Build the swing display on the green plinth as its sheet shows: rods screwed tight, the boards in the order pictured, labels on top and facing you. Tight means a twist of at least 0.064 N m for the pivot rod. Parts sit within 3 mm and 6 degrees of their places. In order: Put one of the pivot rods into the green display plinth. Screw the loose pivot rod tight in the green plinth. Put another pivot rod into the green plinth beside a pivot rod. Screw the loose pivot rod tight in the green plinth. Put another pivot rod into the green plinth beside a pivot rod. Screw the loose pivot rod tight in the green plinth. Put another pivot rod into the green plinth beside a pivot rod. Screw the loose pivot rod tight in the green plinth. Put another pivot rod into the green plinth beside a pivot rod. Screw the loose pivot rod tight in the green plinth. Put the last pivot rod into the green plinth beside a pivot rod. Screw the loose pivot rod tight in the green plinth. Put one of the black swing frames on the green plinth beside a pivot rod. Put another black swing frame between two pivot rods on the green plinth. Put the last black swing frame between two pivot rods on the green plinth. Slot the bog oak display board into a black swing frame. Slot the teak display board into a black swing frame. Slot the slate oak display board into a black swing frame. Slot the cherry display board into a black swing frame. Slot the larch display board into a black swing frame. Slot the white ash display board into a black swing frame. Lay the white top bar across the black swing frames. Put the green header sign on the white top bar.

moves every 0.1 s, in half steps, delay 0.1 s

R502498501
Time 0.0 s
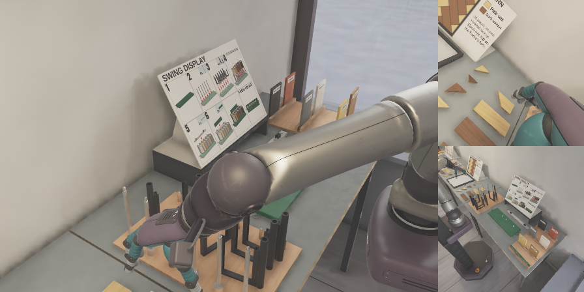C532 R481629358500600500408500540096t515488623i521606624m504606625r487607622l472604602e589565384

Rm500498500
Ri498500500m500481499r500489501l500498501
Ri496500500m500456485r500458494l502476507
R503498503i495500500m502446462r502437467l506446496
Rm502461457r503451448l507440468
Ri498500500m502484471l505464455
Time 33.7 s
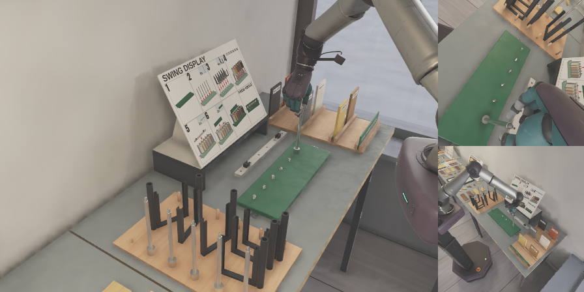C532 R570652547514595528458531415008t515531624i515564625m506543574r490541566l479539559e591544489

R506498495500434500500t500504500i500497500
R503498497500474500500t500505500i500497501
R501498498500520500500t500505500i500496501e492502498
R496498499500560500500t500500499i501495500
R494498500500600500500t500499500i501493500
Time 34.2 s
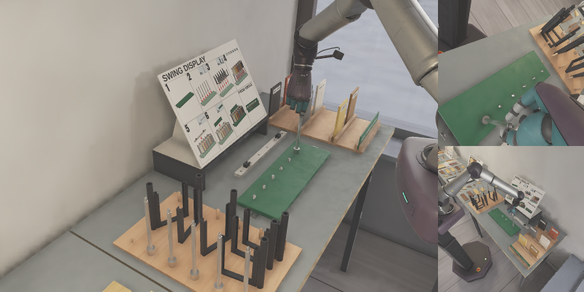C532 R570652547509595530471531409002t515535625i516560626m506544575r490541566l479539559e590545489

R493498502500626500500i501493500
R496498505500642500500t501507498i501496498m500500499
R498500508500648500500t502515496i502491496m500500497r500500497l500500498
R499500510500650500500t503520493i502486493l501500497e485474473
R500498508501650502500t503517494m500500497r500500497e475474465
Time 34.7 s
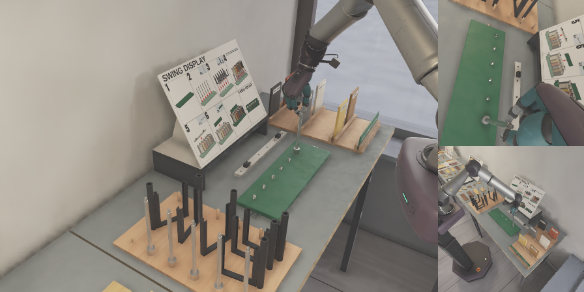C532 R570652548530595509410532471000t514536624i517557626m506544572r490541564l479539557e590541486

R502498509502648501500m500500497r500500497l501501498
R504498507502648501500t503516495m500500497l500500498
R506498508502648501500m500500497r500500497l500500498
R508498507502650501500
R511498505502650501500m500500497r500500497l500501498e408516437
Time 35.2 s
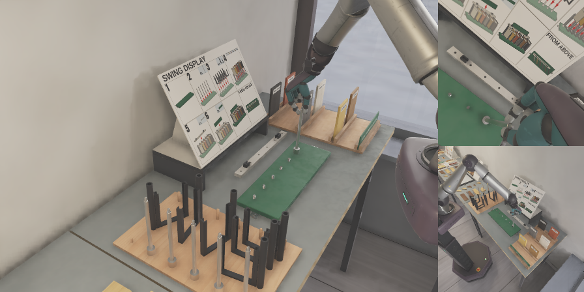C532 R570652548523595479430531565000t514536624i516556625m506544568r490541560l479540554e581537477

R511498503500650500500e391536432
R512498502500648500500t504516494m500500497r499501498l500501498e379558429
R513500500501648498500
R513500498501650498500i502487495m500500497r500501499l500501498
R512498495501650498500
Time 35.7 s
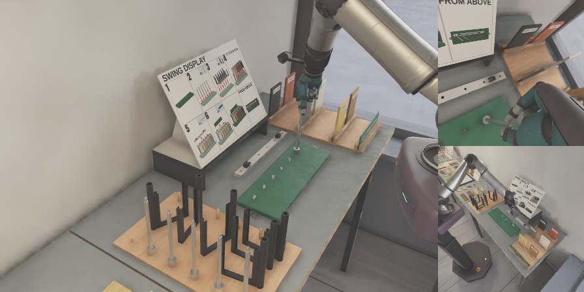C532 R571652549492595470522531592000t515536624i516556625m506544564r490541557l478541552e559548464

R512498493501650498500m500501498r500501499e422606460
R511498491501650498500e442602477
R509500490500650500500e462592495
R508498488500650500500e480576513
R506500487498650499500e495562530
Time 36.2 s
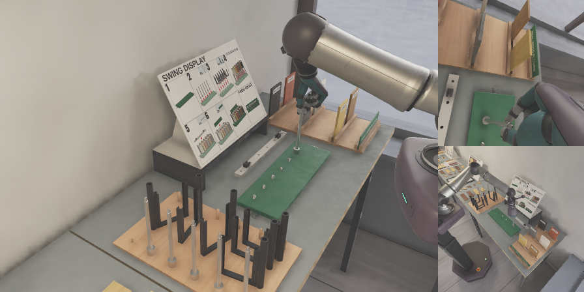C532 R571652548470595492591531527000t514536624i516556625m506545562r490542556l478542551e547568459

R503500489498650499500e507548540
R502500488498650501500e517536549
R499498489498646501500e522524551
R499498489498630501500e524514547
R498498491498606501500e522508540
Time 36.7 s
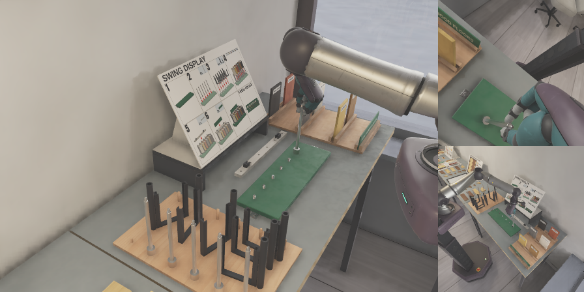C532 R571652548478595522570531436000t514536624i516556625m506545562r490542556l478542551e549575467

R500498494499568502500
hold
hold
hold
hold
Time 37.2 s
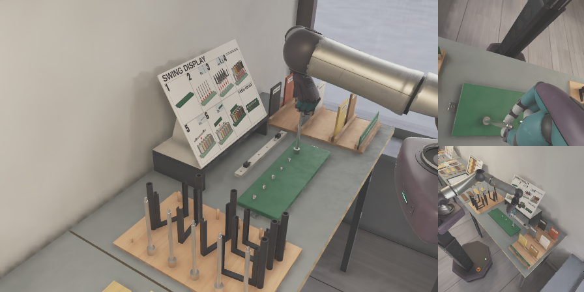C532 R571652547486595527548531418000t514535624i516556625m506545562r490542556l478542551e551576469

Rt504512497i502491497
Rt501503499i500497499
Rt500499500i500501500
Rt500497500i499504500
R502498499499500502500t500496500i499506500m500500501
Rt501493499i499509500m500500502r500498503l500499501
Rm500499507r500498506l500498505
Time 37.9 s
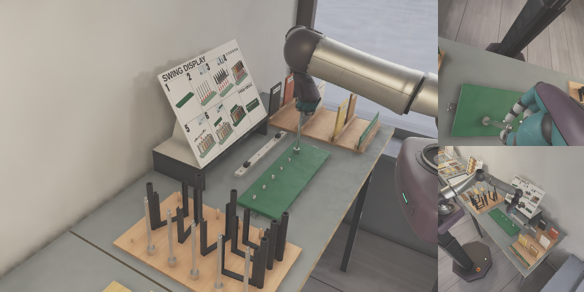C532 R571652547485595527548531418008t514530625i515561625m506545563r490542556l478542551e551576470

Rt501497500m500499504r500499505l500499504
R501500498499494502500m500499507r500500503l501499506
R502500499500470500500r500500502
R506500500500440500500m500500505r500500502l501499504
R506498502500404500500r500500502e483492468
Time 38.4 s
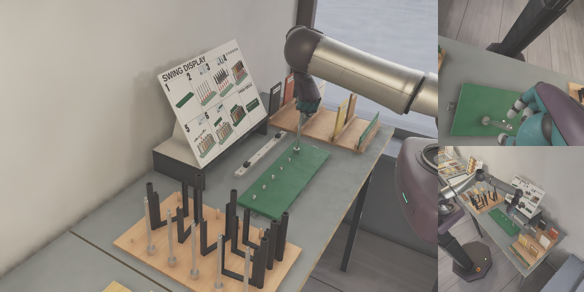C532 R571652547483595526554531422014t515526624i515567625m507543572r490540563l479539558e550575469

R507498504500378500500r500500502l500500501
R507498506500362500500r500500502e478484454
R507498506500358500500e483474457
R504498507501356498500e489466461
R500498508502356499500
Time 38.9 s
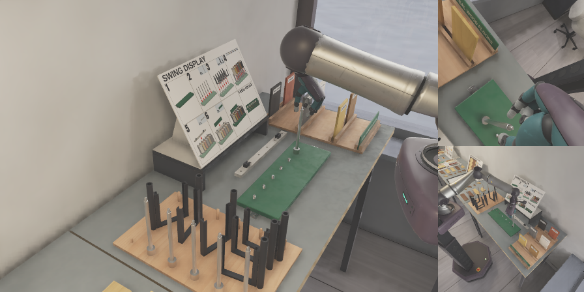C532 R571652548468595503594532491014t515526624i515567625m507544574r490540566l479539560e547571461

R500498508502356499500
R496498507502356501500e525426495
R496498505502356499500
R494498505502356499500
R493498502502356499500
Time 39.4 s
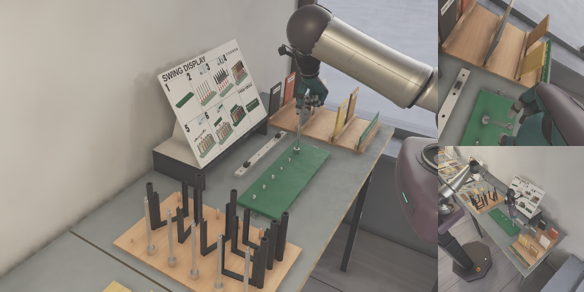C532 R571652549481595475557531576014t515526624i515567625m507544574r490540566l479539560e553555461

R491498502502356501500
R492496500502356501500e609418562
R492496498502356501500e610436564
R493494496502354501500e604456562
R492494493502354501500e596472562
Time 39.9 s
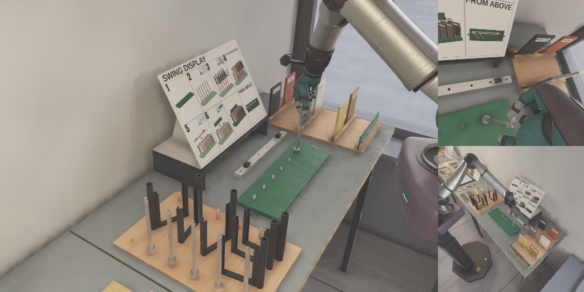C532 R571653549512595471466532588014t515526624i515567625m507544574r490540566l479539560e574539473

R493496494501354502500e583488558
R494496492501356502500
R497498491499356502500
R500498487499356502500t500501500i500499500
R503498489500356500500t501505499i501496499
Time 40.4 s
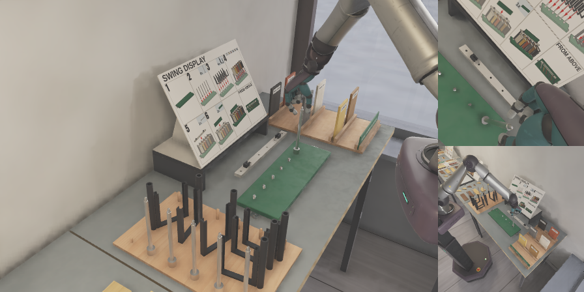C532 R570652548531595495406531516014t515526624i515567625m507544574r490540566l479539560e588539483

R506498487500360500500t500505500i500496500e520526531
R507498490500376500500t500504500e508524523
R505498491498400499500t500503501i500498501
R504500495498436499500t500504500i500496500
R503500497500474500500t500504500i500495500
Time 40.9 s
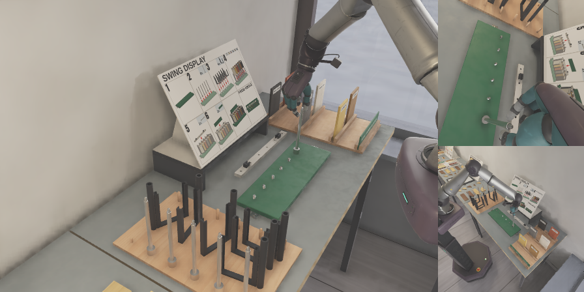C532 R570652547524595521428531438006t515532625i515563626m507544574r490540566l479539560e590543488

R502500499499520502500t500505500i501495500
R500498500499558502500t500500499i501495500
R499498504500596500500t500501500i500499500
R498498506500622500500t501508498i501494498r500500499l500500499
R500498506500638500500t502515496i502489496m500500497r500500497l500500497e478476468
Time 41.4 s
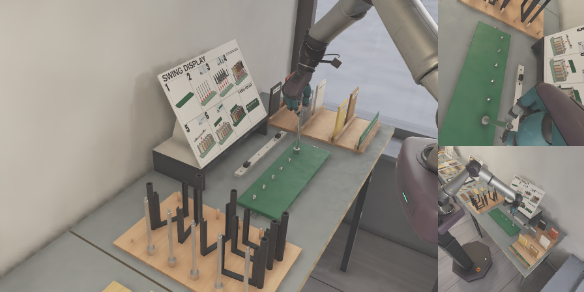C532 R570652548528595513414531459002t515534625i516558626m507544574r490540566l479539560e590541486

R502498507500642500500t502516495i502487495l501500497
R504498507502644501500t503516494i502486494m500500497r500500497
R506498508502644501500m500500497r500500497l501501498
R508498507502644501500m500500497l501500498e434496447
R509498505502644501500t505514495i502488496m500500497r500500497l500500498e417510442
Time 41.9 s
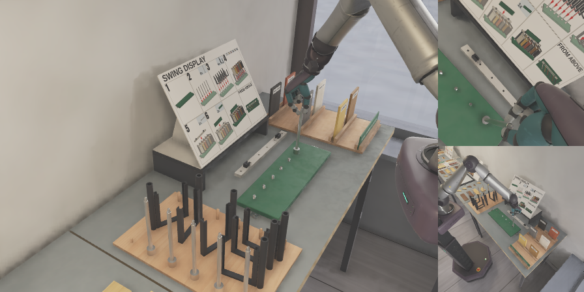C532 R570653549526595483420531551000t513536624i516556625m507544569r490540561l479540556e582538478

R510498503500644500500m500500497l500500498e400526435
R510498501500644500500m500500497r500501497l500500498e391544432
R511498499501644498500t504516495i502486495m500500497l500501498e385566430
R511498497501644498500m500500497e387584431
R512498495501644498500i501487495m500501498r499501499l500501499e397598440
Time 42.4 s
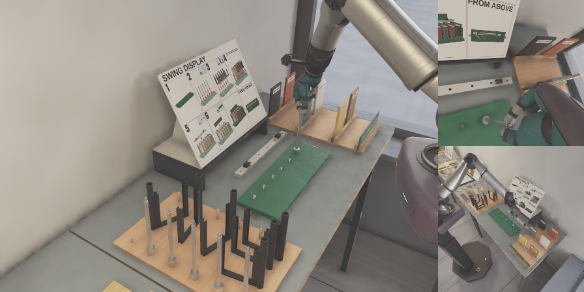C532 R571652549499595469501531595000t514536624i517556625m507544564r490541558l479540552e561547465

R510498495501644498500r499501499l500501499e412604451
R511498493501644498500e433600467
R509500492501644498500e451596483
R509500490500646500500t505516494r500501499e470582502
R505500489498646499500e486570519
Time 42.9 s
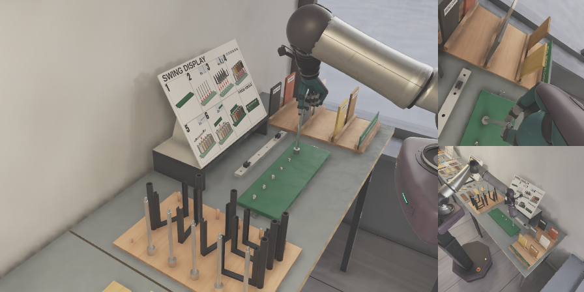C532 R571652548474595485581531549000t514536624i516556625m507545563r490542557l478541551e547566458

R505498489498646501500e499556531
R503498490498644501500
R501498490498644501500
R499498489498640501500
R498498491498626501500e522516544
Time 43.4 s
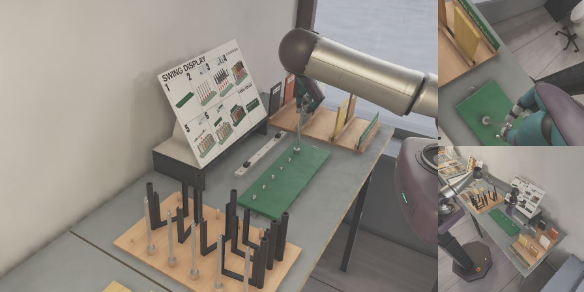C532 R571652547473595515585531457000t514536624i516556625m507545563r490542556l478541551e548574465

R500498494498602501500
R501498496499566502500
hold
hold
Rt507516494i502488495r500501500
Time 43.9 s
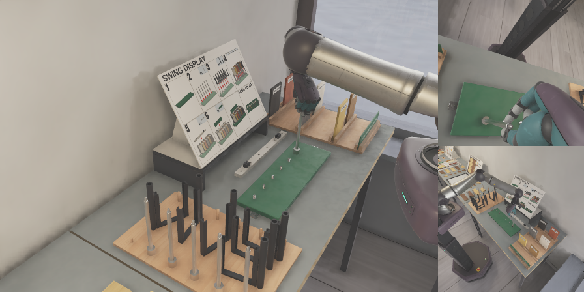C532 R571652547485595527548531418000t513536624i516556625m507545563r490542556l478541551e550576469

R505498497499500502500
Rt507515495i502489496
Rt504508498i501495498
Rt499500500i500501500r500499500
Rt500498500i500502500
Rt500496500i499504500
Rt502490499i499512500m500499503r500499502l500499501
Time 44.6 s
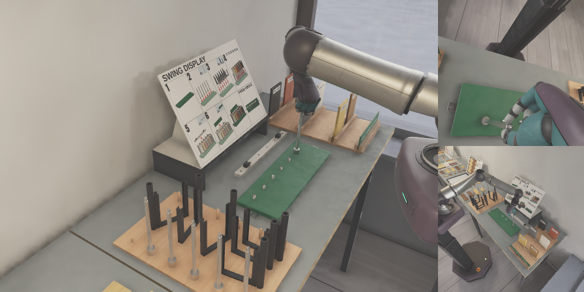C532 R571652547485595527548531418004t512532624i516557625m507545563r490542556l478541551e551576470

Rt503487499i499513500m500498504r500497503l500499503
Rt502491500i499510500m500499507r500499506l501497504
Rt501497500m499499507l501499505
Rt500501501m499500506r500500503
Rm500500502r500500502l500500503
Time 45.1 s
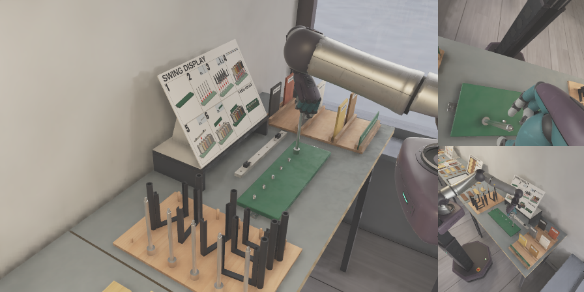C532 R571652547485595527548531418021t515521624i515571625m506543571r490541562l479539556e551576470

R501498498501494498500m500501502r500500502
R502498501499486496500r500500502l500500502
R500500500501468490500r500500502
R502500501500450485500
R500502500502430478500
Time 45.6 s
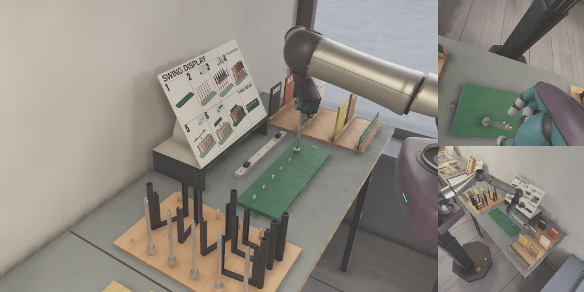C532 R571652547485596525557529423021t515522625i515572625m506543574r490540565l478539559e549577468

R501500498506418475500e463524441
R501502498510410474500
R501502496514406473500
R503502497518406474500e458520402
R503504497521404477500
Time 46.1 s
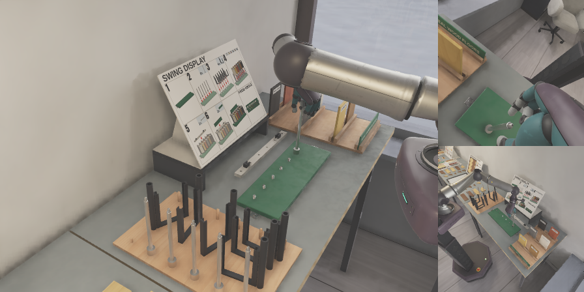C532 R571653547487597522594519471021t515522625i515572625m506544574r490540566l478539560e542580453

R503504497523406480500
R503504497526406483500
R503508497529406488500
R505512497529408492500
R507532496525428495500e516424501
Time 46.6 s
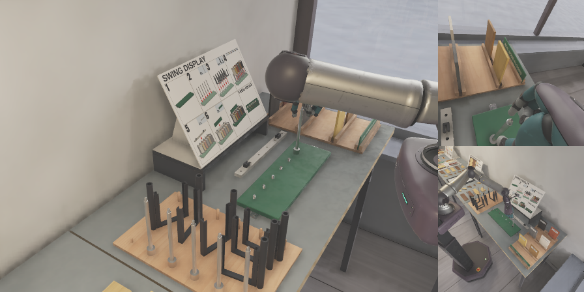C532 R571655548482594528592506539021t515522625i515572625m506544574r490540566l478539560e538574438

R507562496e512468524
R505592497509484498500
R502608499
R501606498
R504594499
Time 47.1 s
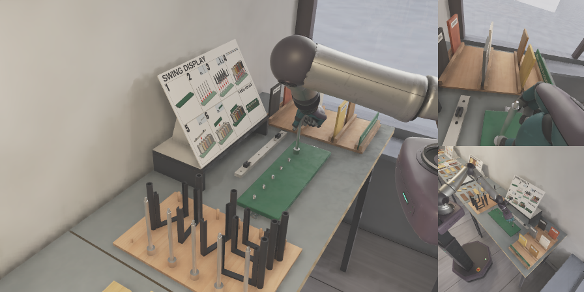C532 R571670547477592531580500561021t515522625i515572625m506544574r490540566l478539560e539575444

R502574499
R504556499
R501536498
R502518499
hold
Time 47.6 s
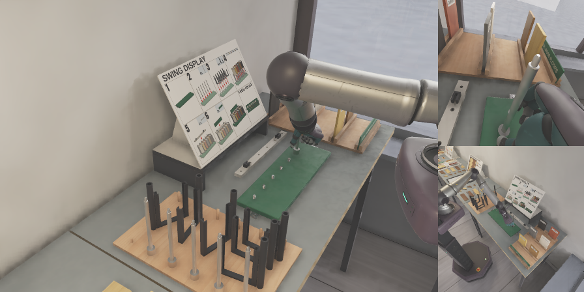C532 R571683547477592532580500560021t515522625i515572625m506544574r490540566l478539560e539583447

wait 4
R502498501
hold
hold
R500506500
R500514500
R500520500
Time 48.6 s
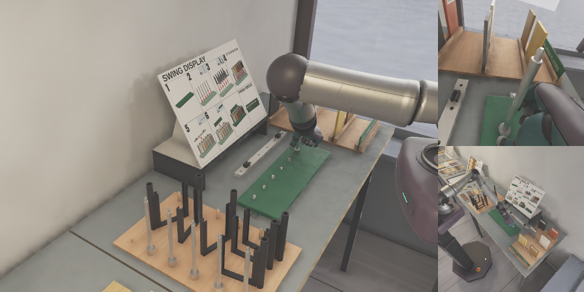C532 R571684548476592531580500560021t515522625i515572625m506544574r490540566l478539560e539584447

R500524500
R502522501
R502520499
R502512499
hold
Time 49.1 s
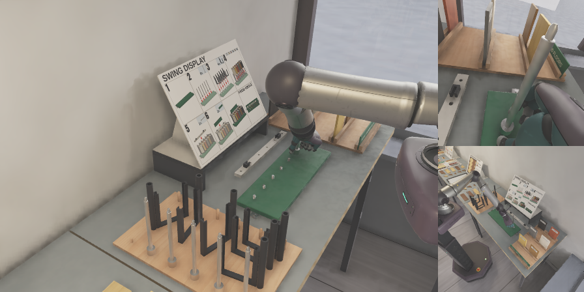C532 R571689548476592531580500560021t515522625i515572625m506544574r490540566l478539560e539587448

hold
Rt500506500i500496501
hold
Rt500506500i500495500
Rt500506500i500493500
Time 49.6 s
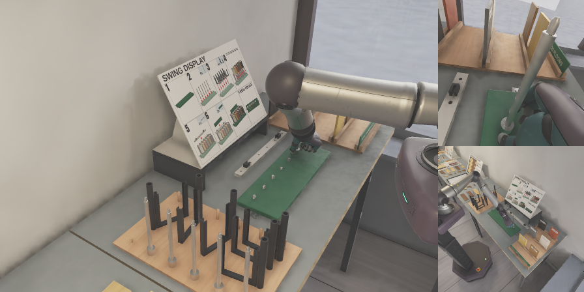C532 R571689548476592531580500560013t515528625i515568626m506544574r490540566l478539560e539587448

Ri500493500
Rt500500499i501494500
Rt500502499
Rt501511497i502490497m500500499r500500499l500500499
Rt502519495i503483494m500500497r500500497l501500497
Rt502524492i503478491
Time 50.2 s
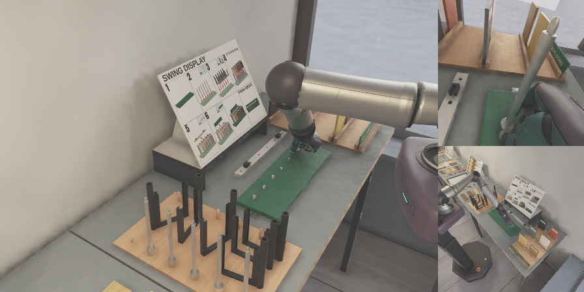C532 R571689548476592531580500560007t515531624i516562626m506544573r490540564l479539558e539587448

Rt503523492m500500497r500500497l501501497
Rm500500497r500500497
Rm500500497l500500498
Rm500500497r500500497l500500498
hold
Rm500500497r500501497l500501498
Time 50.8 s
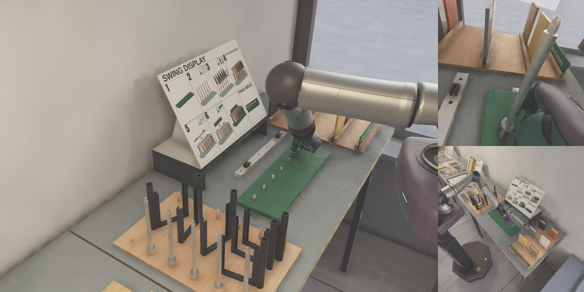C532 R571689548476592531580500560006t514531624i515561626m506544567r490540559l479540554e539587448

hold
Rm500500497l500501498
Rt504522492m500500497r499501499
R502498499500502500500
R502498499500506500500
R502498499500514500500m500501500r500501499l500501499
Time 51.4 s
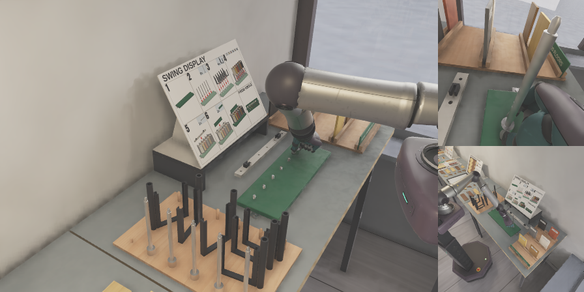C532 R571689548477592532580500560006t514531624i515561625m506544563r490542557l478541551e539589447

R501498498500524500500
R501498498500534500500
R498498499500542500500
R498498499500546500500
R498498499500548500500
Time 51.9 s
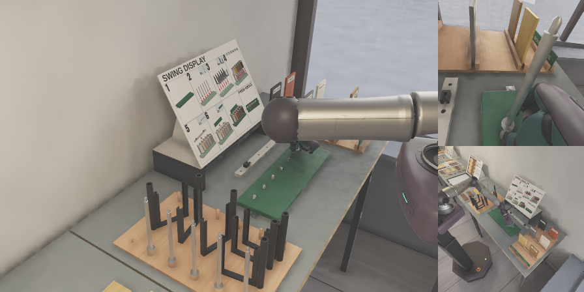C532 R571689548484592536592500540007t513531624i515561625m506545563r490542556l478542551e538606437

R500498500500548500500t506522492r500501500
R500498500500548500500e512542510
R500498500500548500500
R500500500500548500500
R500498500500548500500t508523492
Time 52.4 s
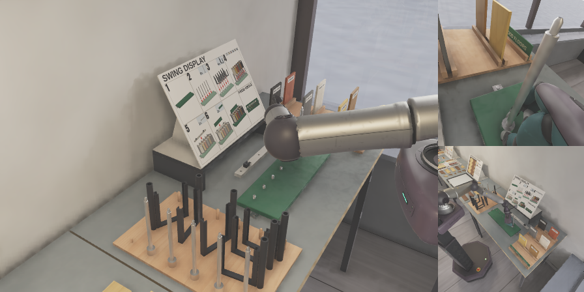C532 R570689548497592539600500508007t512531624i515562626m506545563r490543556l478542551e540614439

R500498500500548500500
R500498500500546500500
R499498502500542500500
R501498502500536500500t511523492
R501498502500528500500
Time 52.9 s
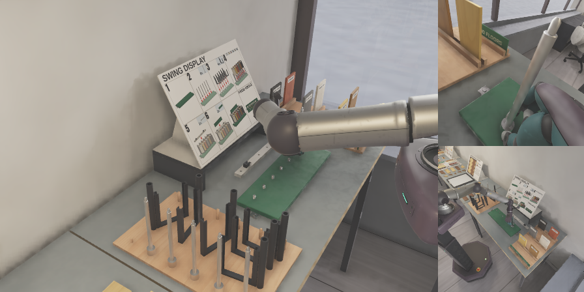C532 R570689548509592538597500477006t511532624i515561625m506545563r490543556l478542551e542615448

hold
R502498501
R502498501499504502500
hold
hold
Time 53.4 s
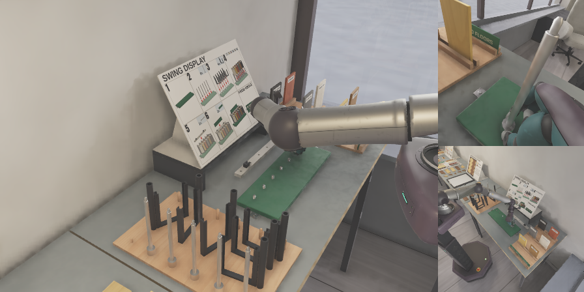C532 R570689548512592537595500470006t511532624i515561625m506545563r490543556l478542551e543615451

Rt512523492i503480492
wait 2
Rt507512497i502490497
Rt500499500i500499500
Rt500498500i500502500
Rt500496500i499504500
Rt502491500i500510500m500500502r500499502l500499501
Rt503491500i500509500m500499506r500500504l501497503
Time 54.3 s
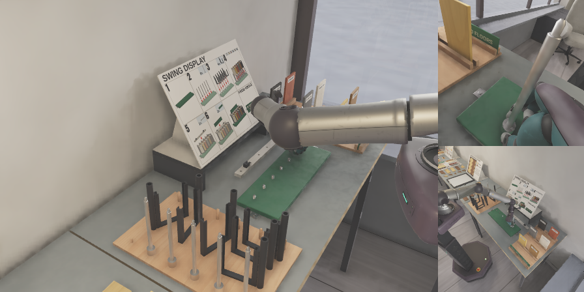C532 R570689548512592537595500469015t512526624i515567626m506545563r490543556l478542551e543614452

Rt503495500i500505500m500499504r500499504l500498504
Rt502499500m500500506l500500505
Rm500500506r500497504l501499505
Rr500498504l501499504
Rr500499505
